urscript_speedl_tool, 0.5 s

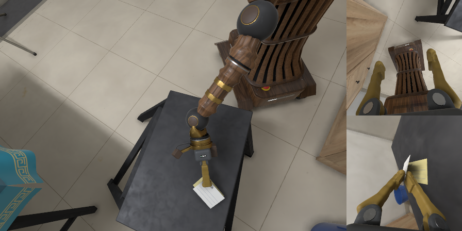R 16 648 27, 9 50 -86, -5 87 50, 0. L 457 413 333, 0 100 0, -98 0 -19, 100. Camera 698, -13 92 38, 99 14 0

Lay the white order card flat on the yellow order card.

speedl(in_tool([0.002, 0.019, 0.002, -0.06, -0.01, -0.02]), a=5) # right
rq_move(194) # right
speedl(in_tool([0.000, 0.000, 0.000, 0.00, 0.00, 0.00]), a=5) # left
rq_move(0) # left
